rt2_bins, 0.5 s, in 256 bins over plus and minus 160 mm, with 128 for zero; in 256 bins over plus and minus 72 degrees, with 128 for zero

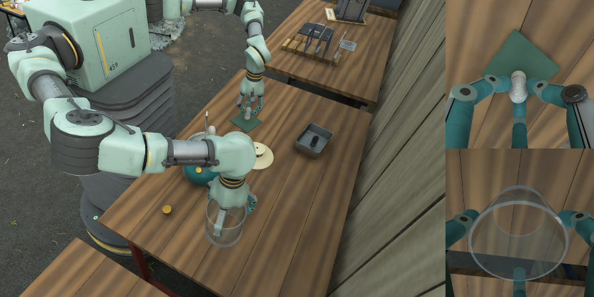R 582 -205 124, 0 0 -100, 93 -37 0, 104, tips 0 -61 147, 51 29 147, -52 29 147. L 436 286 66, 0 0 -100, -60 -80 0, 21, tips 0 17 146, 18 -10 146, -16 -9 146. Base. Camera 707 -574 790, -26 63 -73, 88 46 7

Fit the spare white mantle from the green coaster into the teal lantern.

0 128 128 128 128 128 128 96 128 128 128 128 128 128 128 128 128 124 84 205 129 128 135 244 128 129 129 129 127 129 127 127 129 128 128 128
